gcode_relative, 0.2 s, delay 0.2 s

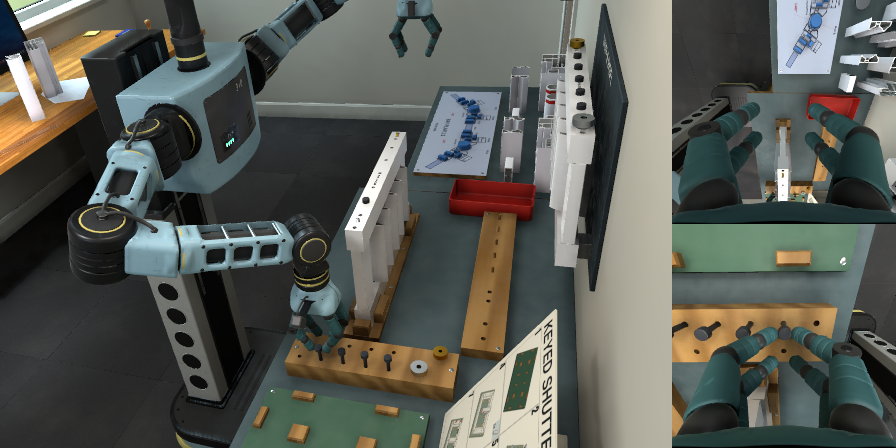R 396 -332 60, 0 0 -100, -100 -1 0, 13, tips 18 -14 131, 19 15 131, -19 14 131, -19 -15 131. L 438 383 350, 1 0 -100, 100 1 1, 50, tips 18 33 131, 19 -33 131, -19 -33 131, -19 33 131. Base. Camera 733 -1052 834, -30 77 -56, 95 30 -10

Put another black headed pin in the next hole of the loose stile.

T1 G91 G1 X-0.4 Y0.7 Z10.4 A0.0 B0.0 C0.0 S0.0
T1 M100 (thumb) 0.0 8.5 -4.2
T1 M100 (index) 0.0 -12.9 -7.0
T1 M100 (middle) 0.0 -13.2 -6.4
T1 M100 (ring) 0.0 13.2 -6.3
T2 G91 G1 X0.0 Y0.0 Z0.0 A0.0 B0.0 C0.0 S49.5
